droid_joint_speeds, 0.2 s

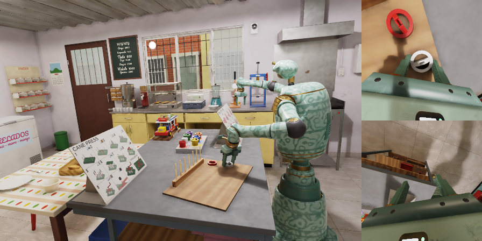R joints 113 44 -97 60 140 -122 96, 592 -392 1077, 0 0 -100, -62 -78 0, 69. L joints 117 120 -119 118 106 -81 -4, 291 524 885, 25 -12 -96, -44 -90 -1, 54. Torso joints 303. Base. Camera -239 1610 1413, 61 -77 -21, -79 -61 -7

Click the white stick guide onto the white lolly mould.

[0.00, 0.00, 0.00, 0.00, 0.00, 0.00, 0.00, 0.37, -0.10, -0.03, 0.25, 0.06, 0.17, -0.16, 0.11, 0.62, 0.000, 0.000, 0.000, 0.00]
